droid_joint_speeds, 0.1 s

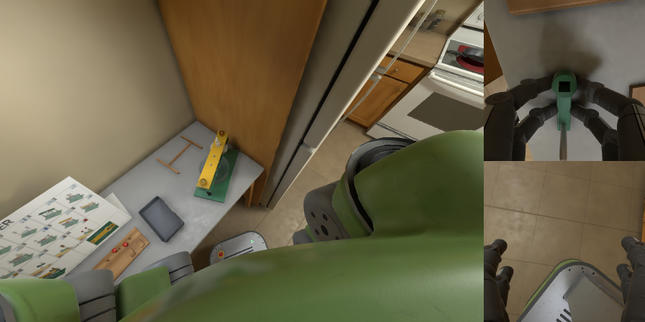R joints 0 -13 -13 19 133 26 83, -173 -260 566, -40 -25 -88, -64 76 8, 126, tips 18 -74 147, 18 74 147, -18 74 147, -18 -74 147. L joints 95 -24 49 69 141 117 -112, 50 541 865, 0 0 -100, 93 36 0, 23, tips 18 19 147, 18 -20 147, -18 -15 147, -18 15 147. Torso joints 831. Base. Head -20 60. Camera 92 -22 1661, 47 -17 -87, -34 -94 0

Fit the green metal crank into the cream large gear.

[0.00, 0.00, 0.02, -0.02, 0.00, -0.01, 0.01, 0.00, 0.000, 0.000, 0.000, 0.000, 0.000, 0.000, 0.000, 0.000, 0.000, 0.000, 0.000, 0.000, 0.01, -0.01, 0.03, 0.00, -0.02, 0.04, -0.03, 0.94, 0.000, 0.000, 0.000, 0.000, 0.000, 0.000, 0.000, 0.000, 0.000, 0.000, 0.000, 0.000, 0.000, 0.000, 0.000, 0.00, 0.00, 0.00]
